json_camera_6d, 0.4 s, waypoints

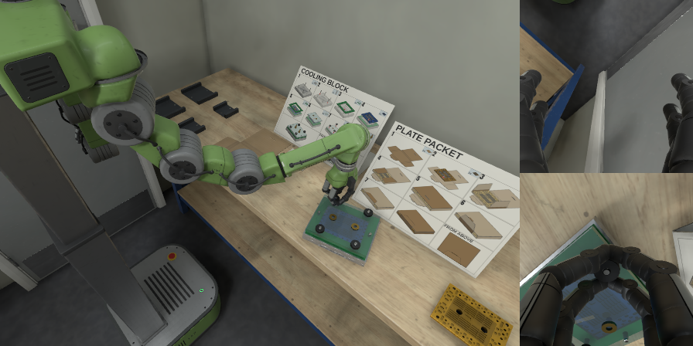R 249 83 988, 0 70 71, 92 -27 28, 0, tips 19 -1 145, 18 5 146, -18 6 146, -18 -4 146. L -721 -153 1330, 0 71 71, -100 -1 0, 126, tips 18 74 147, 18 -74 147, -18 -74 147, -18 74 147. Base. Camera 832, 0 -70 -71
{"right": {"position": [0.249, 0.083, 0.988], "rotation": [-0.387, -0.655, 0.649, 0.922, -0.272, 0.276], "gripper": 0.000, "thumb": [0.019, -0.001, 0.145], "index": [0.018, 0.005, 0.146], "middle": [-0.018, 0.006, 0.146], "ring": [-0.018, -0.004, 0.146]}, "left": {"position": [-0.721, -0.153, 1.330], "rotation": [-0.008, 0.709, -0.705, -1.000, -0.008, 0.003], "gripper": 0.126, "thumb": [0.018, 0.074, 0.147], "index": [0.018, -0.074, 0.147], "middle": [-0.018, -0.074, 0.147], "ring": [-0.018, 0.074, 0.147]}, "base": [0.000, 0.000, 0.000]}

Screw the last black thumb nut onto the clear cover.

{"right": {"position": [0.248, 0.084, 0.988], "rotation": [-0.103, -0.708, 0.698, 0.995, -0.069, 0.076], "gripper": 0.000, "thumb": [0.018, 0.011, 0.138], "index": [0.018, -0.016, 0.133], "middle": [-0.018, -0.016, 0.133], "ring": [-0.018, 0.018, 0.133]}, "left": {"position": [-0.721, -0.153, 1.330], "rotation": [-0.008, 0.710, -0.704, -1.000, -0.008, 0.004], "gripper": 0.126, "thumb": [0.018, 0.074, 0.147], "index": [0.018, -0.074, 0.147], "middle": [-0.018, -0.074, 0.147], "ring": [-0.018, 0.074, 0.147]}, "base": [0.000, 0.000, 0.000]}
